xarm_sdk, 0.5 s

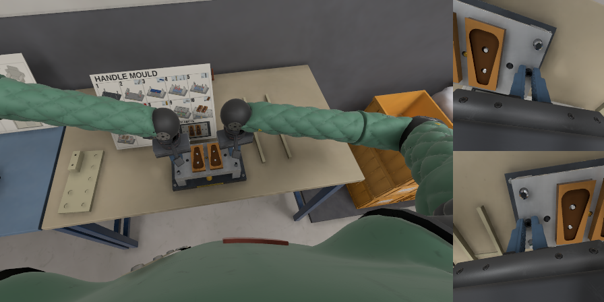R 520 -99 957, 0 0 -100, -10 100 0, 12. L 519 103 956, 0 1 -100, -6 100 1, 12. Base. Head -9 60. Camera 131 -11 1655, 49 -8 -87, -15 -99 0
right.set_servo_cartesian([519.6, -98.7, 957.2, -179.8, -0.1, -174.4])
right.set_gripper_position(92)
left.set_servo_cartesian([518.5, 103.2, 956.2, 179.6, -0.1, -176.4])
left.set_gripper_position(92)
base.move(0.0, 0.0, 0.0)
head.move(-8.8, 59.6)

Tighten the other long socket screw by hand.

right.set_servo_cartesian([518.7, -98.7, 958.0, -179.8, -0.1, -234.6])
right.set_gripper_position(1)
left.set_servo_cartesian([519.6, 103.2, 958.0, 179.4, -0.3, -236.6])
left.set_gripper_position(0)
base.move(0.0, 0.1, 0.0)
